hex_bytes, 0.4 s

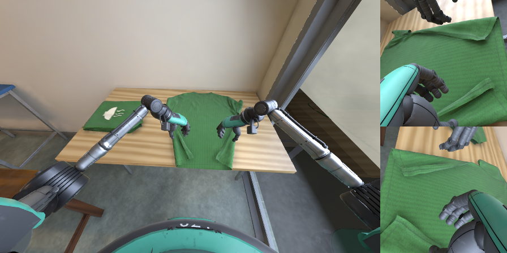R 178 481 368, 9 99 -6, -87 11 49, 44, tips 15 18 124, 21 76 125, 4 76 125, -13 76 121, -28 79 110. L -55 479 382, -10 99 -5, -90 -11 -42, 44, tips 15 -17 124, 21 -76 125, 4 -76 125, -13 -76 122, -28 -78 109. Base. Head 3 46. Camera 1411, 0 74 68, 100 0 0

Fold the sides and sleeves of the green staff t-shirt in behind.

50873E68877B81B9628BB8008008008008008008008008008008008008008008004BA95769C8808196AF8B3800800800800800800800800800800800800800800800800800800800800
